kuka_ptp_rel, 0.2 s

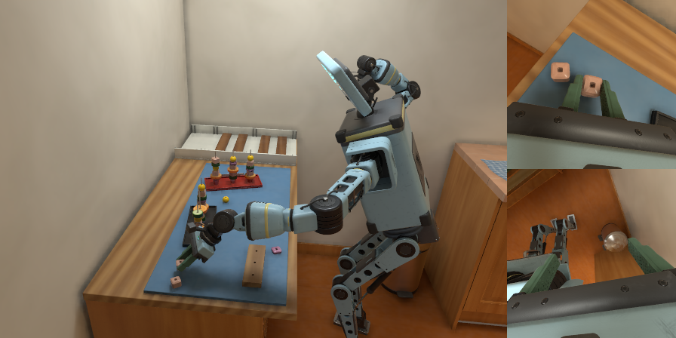R joints 88 118 -10 135 -37 116 -141, 157 -395 1195, 0 0 -100, 1 -100 0, 110. L joints 94 80 -78 71 -116 41 39, 563 732 933, 60 38 -70, 56 -83 2, 28. Torso joints 422. Base. Camera 29 1569 1761, 30 -84 -45, -94 -34 2

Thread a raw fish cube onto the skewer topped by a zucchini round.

R: PTP_REL {A1 -0.12, A2 -0.01, A3 0.10, A4 0.00, A5 0.01, A6 -0.04, A7 0.03}
L: PTP_REL {A1 2.65, A2 1.83, A3 2.59, A4 5.61, A5 -1.47, A6 6.32, A7 1.21}
L: GRIP(25.4)
